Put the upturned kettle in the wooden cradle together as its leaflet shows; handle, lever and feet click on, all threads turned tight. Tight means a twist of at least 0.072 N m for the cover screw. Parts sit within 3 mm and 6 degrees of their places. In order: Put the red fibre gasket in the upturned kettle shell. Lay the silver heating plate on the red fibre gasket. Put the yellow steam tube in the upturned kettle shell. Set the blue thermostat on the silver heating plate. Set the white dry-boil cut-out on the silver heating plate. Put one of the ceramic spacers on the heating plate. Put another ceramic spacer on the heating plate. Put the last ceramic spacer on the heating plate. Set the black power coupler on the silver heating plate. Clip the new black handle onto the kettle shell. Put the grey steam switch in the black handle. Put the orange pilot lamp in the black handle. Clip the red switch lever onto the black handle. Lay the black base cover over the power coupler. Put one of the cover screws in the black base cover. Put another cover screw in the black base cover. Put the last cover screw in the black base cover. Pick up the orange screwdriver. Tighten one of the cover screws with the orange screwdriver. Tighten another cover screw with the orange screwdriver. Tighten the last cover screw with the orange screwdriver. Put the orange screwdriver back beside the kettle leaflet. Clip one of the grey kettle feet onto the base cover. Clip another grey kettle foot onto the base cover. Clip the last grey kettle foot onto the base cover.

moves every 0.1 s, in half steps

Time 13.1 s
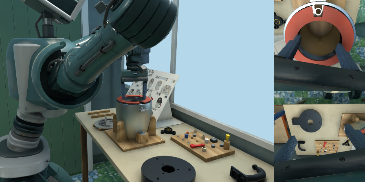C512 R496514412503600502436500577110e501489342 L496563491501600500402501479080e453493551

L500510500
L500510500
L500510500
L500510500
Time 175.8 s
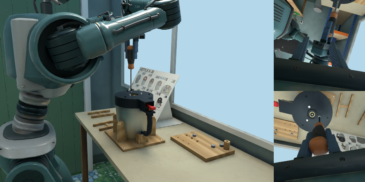C512 R493519498500600500424500565029e521478430 L474496524524546414595509531046e388486572

R500504500500594500500
R500504500500594500500
R499506502500594500500
R499506502500596500500
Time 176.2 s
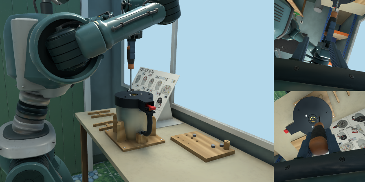C512 R493519498500600500483500598029e520475429 L474496524524546414595509531046e388486572

R500506500502594501500
R500506500502594501500
R499506502500594500500
R499506502500594500500
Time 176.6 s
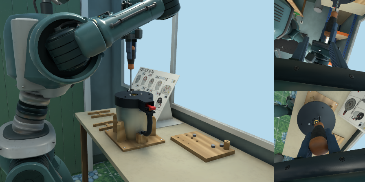C512 R493519498500600500550500587029e518471428 L474496524524546414595509531046e388486572

R499504502502594501500
R500504500502594501500
R499506502502594501500
R499506502500594500500
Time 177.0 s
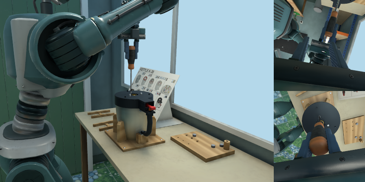C512 R493519498500600500594500535029e516467426 L474496524524546414595509531046e388486572

R499504502500594500500
R499506502502594501500
R499506502502594501500
R499506502500594500500
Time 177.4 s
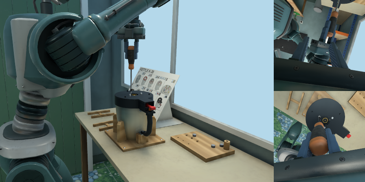C512 R493519498500600500594500467029e514462425 L474496524524546414595509531046e388486572

R499506502500594500500
R499506502500592500500
R499506502502594501500
R499506502502594501500
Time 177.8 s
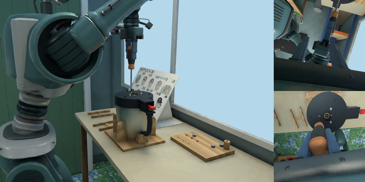C512 R493519498500600500552500414029e510457425 L474496524524546414595509531046e388486572

R499506502500594500500
R499504502500594500500
R499506502502594501500
R499506502503594500500
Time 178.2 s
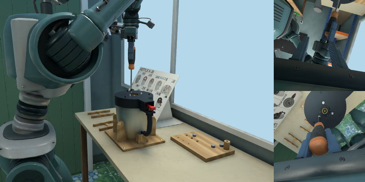C512 R493519498501600500485500401029e505452425 L474496524524546414595509531046e388486572

R499506502500594500500
R499506502502594501500
R499506502502592501500
R499508502502592501500
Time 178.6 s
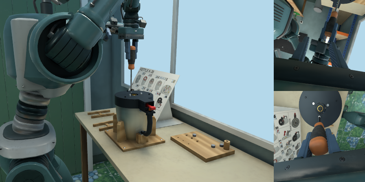C512 R493519498501600500426500433029e499447425 L474496524524546414595509531046e388486572

R497508503502594501500
R497506503500594500500
R497506503500566500500
R499506502502528501500
